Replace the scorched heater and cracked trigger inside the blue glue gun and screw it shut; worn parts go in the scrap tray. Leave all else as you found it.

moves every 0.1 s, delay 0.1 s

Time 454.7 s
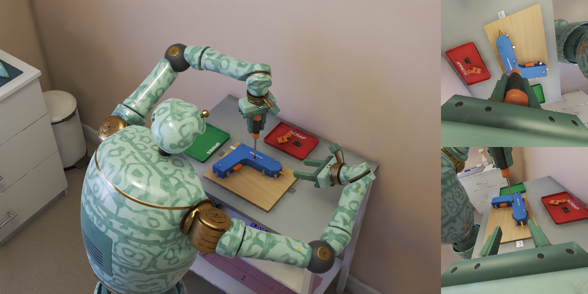C545 R567852575427541555560500580056e570848485 L532837603500600500407500462030e469788638

L501504500500546500500
L502504500500558500500
L502504500500561500500
L502504499500561500500
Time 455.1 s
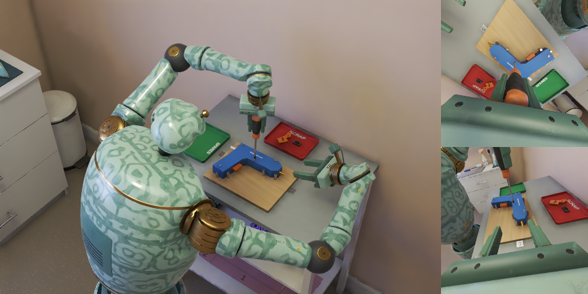C545 R567852575427541555560500580056e570848485 L533837603500600500406500534030e469787637

L501504499500561500500
L501504499500561500500
L501504498499561500500
L501504498499561500500
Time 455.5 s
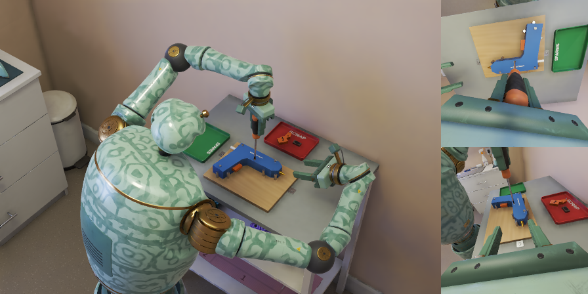C545 R567852575427541555560500580056e570848485 L534837602500600500465500594030e469787636

L500504498500561500500
L499504498500561500500
L499504498499561500500
L499504498499561500500
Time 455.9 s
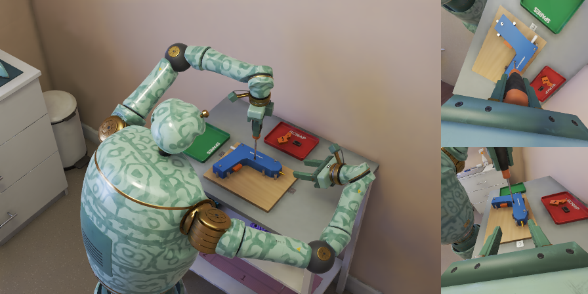C545 R567852575427541555560500580056e570848485 L534837601500600500548500587030e469786635

L498504498499561500500
L498504498500562500500
L498504499499562500500
L498504499499561500500
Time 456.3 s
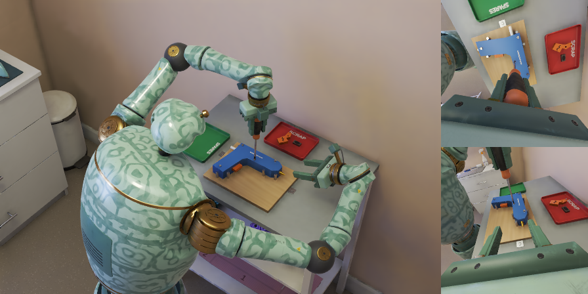C545 R567852575427541555560500580056e570848485 L533837601500600501598500519030e469785635

L497504500499561500500
L497504500499561500500
L498504501499561500500
L498504501500561500500
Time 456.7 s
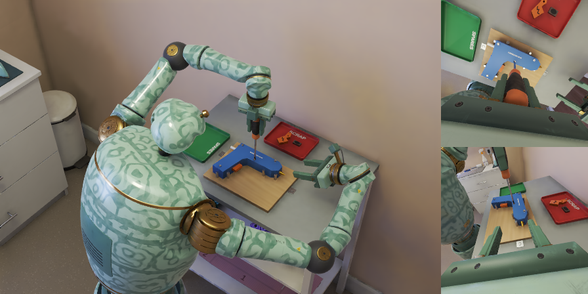C545 R567852575427541555560500580056e570848485 L532837601500600500578500438030e468785635

L498504501500557500500
L499504501500537501500
L500504500499516501500
hold
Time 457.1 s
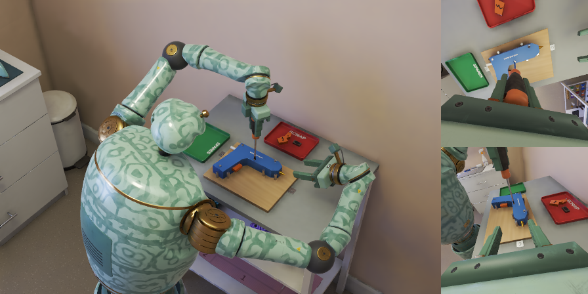C545 R567852575427541555560500580056e570848485 L532837601500600501535500406030e468785636

hold
L499498500
L499494500499496500500
L500493499500476500500
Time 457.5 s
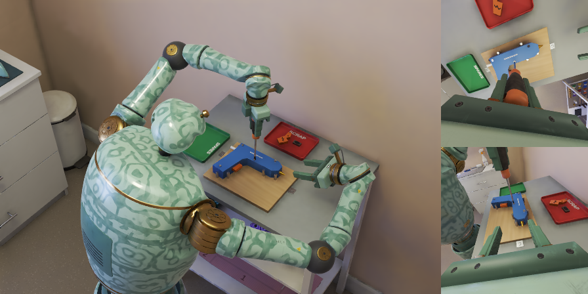C545 R567853575427541555560500580056e570848485 L532836601500600500537500407030e467784636

L500496498500454500500
L501499498500443500500
L501500499500441500500
L501499499500440501500
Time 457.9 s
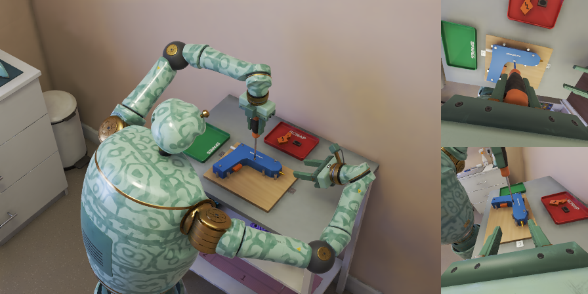C545 R567852575427541555560500580056e570848485 L532835601500600500590500456030e468784635

L501499499500440500500
L502499499500440500500
L502499500500441500500
L502499501500441500500
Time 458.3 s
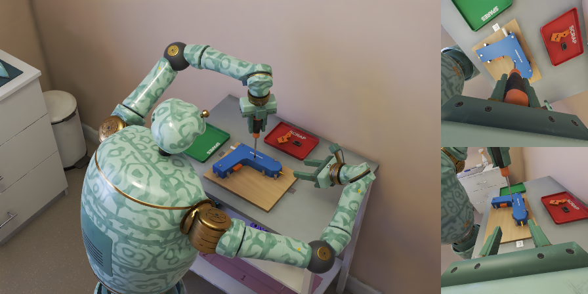C545 R567852575427541555560500580056e570848485 L533835601500600500592500540030e469785634

L501499501501440500500
L500499501501440500500
L500500501500440500500
L499500502500440500500
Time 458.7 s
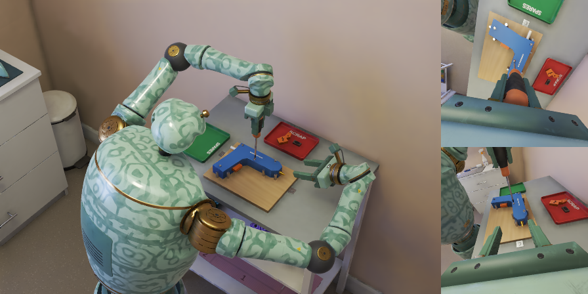C545 R567852575427541555560500580056e570848485 L534835601500600500529500596030e469785635

L499499502500440501500
L499499502500440501500
L499499501500440500500
L498500502501440500500
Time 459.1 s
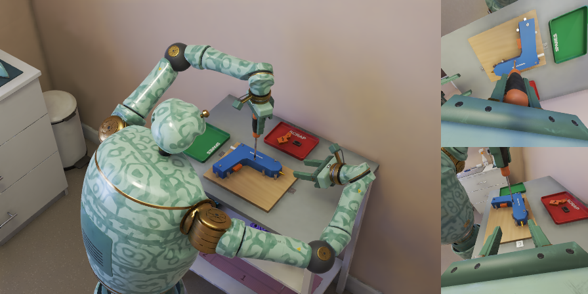C545 R567853575427541555560500580056e570848485 L534835602500600500446500584030e469786635

L497500501500440500500
L497499500500440500500
L497499500500440501500
L497500500500440501500
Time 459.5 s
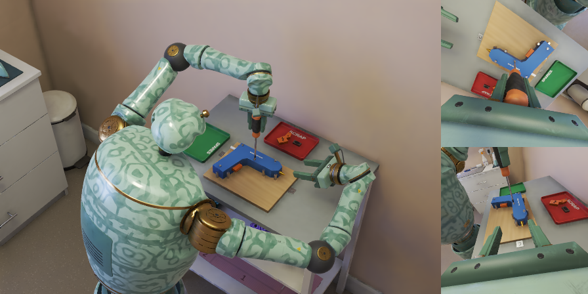C545 R567852575427541555560500580056e570848485 L533835603500600500401500513030e469787636

L498502500500444500500
L498505500500464500500
L499507499500490500500
L500505499500522500500
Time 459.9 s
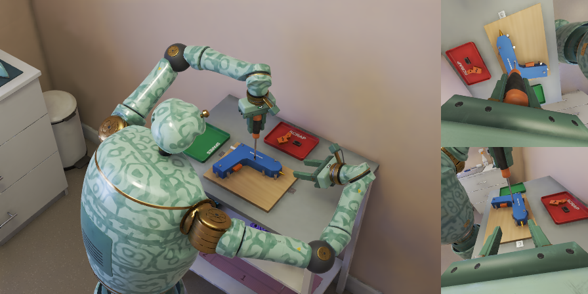C545 R567852575427541555560500580056e570848485 L532837603500600500407500462030e469788638

L501504500500546500500
L502504500500558500500
L502504499500561500500
L502504499500561500500
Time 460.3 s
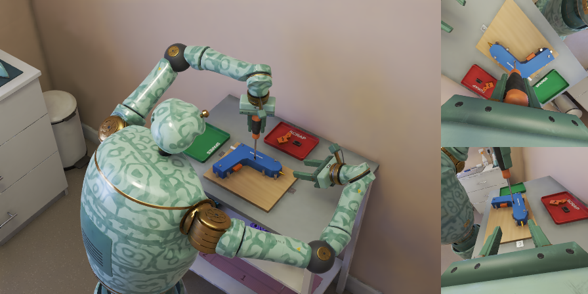C545 R567852575427541555560500580056e570848485 L533837603500600500406500534030e469787637

L501504499500561500500
L501504499499561500500
L501504498499561500500
L500504498500561500500
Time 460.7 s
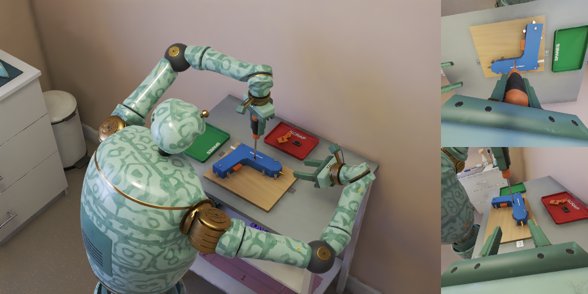C545 R567852575427541555560500580056e570848485 L534837602500600500465500594030e469787636

L500504497500561500500
L499504498500562500500
L499504498499562500500
L499504498499561500500
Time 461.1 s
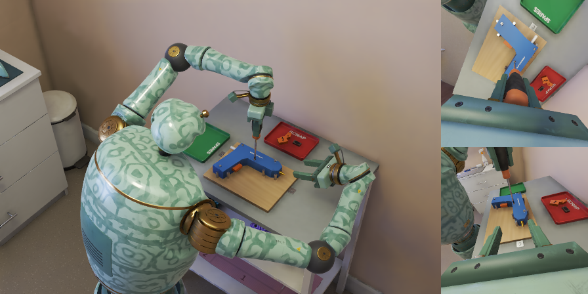C545 R567852575427541555560500580056e570848485 L534837601500600500549500587030e469786635

L499504498500561500500
L498504498500561500500
L498504499499561500500
L498504500499561500500
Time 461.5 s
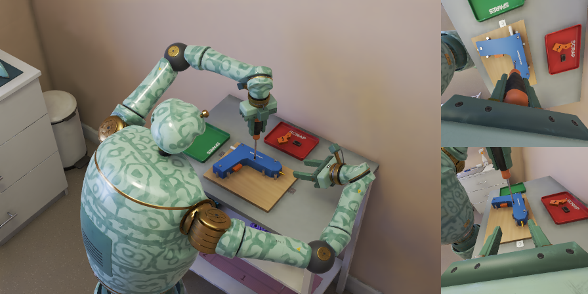C545 R567852575427541555560500580056e570848485 L533837601500600501598500520030e469785635

L497504500499561500500
L497504500500561500500
L498504500500562500500
L498504501499562500500
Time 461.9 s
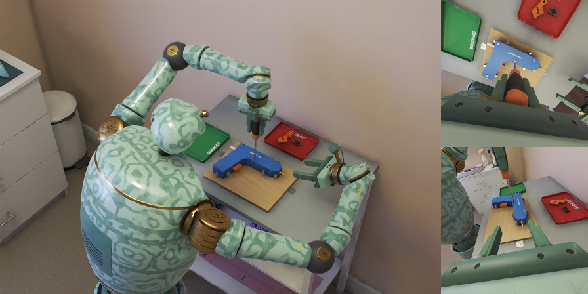C545 R567852575427541555560500580056e570848485 L532837601501600501578500438030e468785635

L499504501499557500500
L499504501499537501500
L500504500500515501500
hold
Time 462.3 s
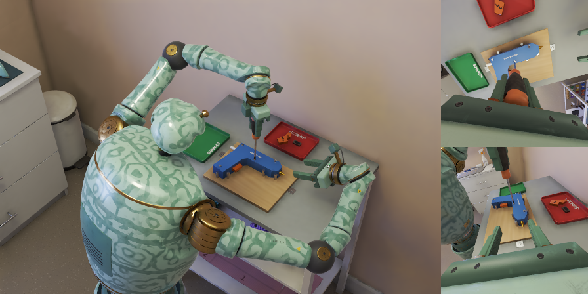C545 R567852575427541555560500580056e570848485 L532837601500600500535500407030e468785636

hold
L499498500499501500500
L499494500499497500500
L500493499500477500500
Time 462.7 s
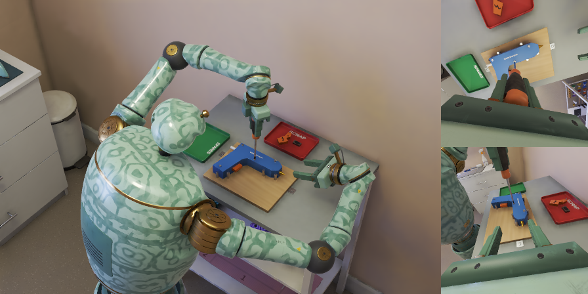C545 R567853576427541555560500580056e570848485 L532836602500600500537500407030e468784636

L500496498500454500500
L501499498500443500500
L501500499500441500500
L501499499500440500500
